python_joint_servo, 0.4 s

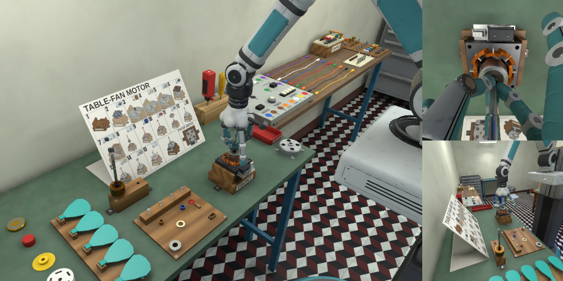R joints -13 36 114 -1 31 -22, 519 104 145, -2 -1 -100, 81 58 -2, 1, tips 0 -9 147, 89 -29 145, 6 7 147, -5 6 147, -89 -29 145. Torso joints 798. Base. Camera 4 819 761, 54 -62 -57, -74 -68 4
arm.servo_j([-0.226, 0.627, 1.993, -0.017, 0.540, -0.381])
arm.gripper.move(0.001)
arm.move_thumb(0.000, -0.009, 0.147)
arm.move_index(0.089, -0.029, 0.145)
arm.move_middle(0.006, 0.007, 0.147)
arm.move_ring(-0.005, 0.006, 0.147)
arm.move_little(-0.089, -0.029, 0.145)
torso.move(0.798)
base.move(0.000, 0.000, 0.000)

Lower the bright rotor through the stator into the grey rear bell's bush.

arm.servo_j([-0.225, 0.635, 1.991, -0.016, 0.534, -0.382])
arm.gripper.move(0.018)
arm.move_thumb(0.002, 0.014, 0.131)
arm.move_middle(-0.016, -0.018, 0.119)
arm.move_ring(0.012, -0.005, 0.135)
arm.move_little(-0.090, -0.029, 0.145)
